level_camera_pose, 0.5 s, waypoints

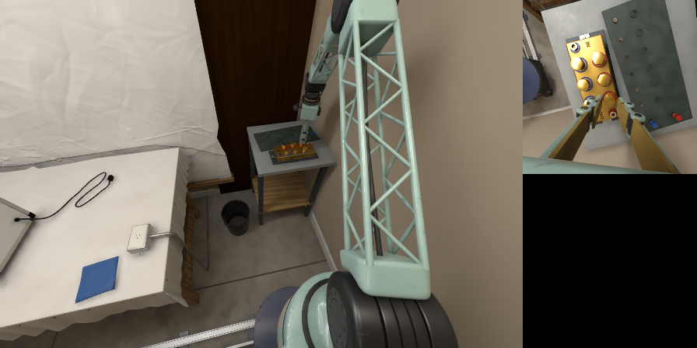R 257 749 920, 0 100 1, 18 -1 98, 38. Camera 859, 0 77 64, 100 0 0
R564687480500600501518499598038

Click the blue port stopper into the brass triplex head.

R570687488500600500475500597038
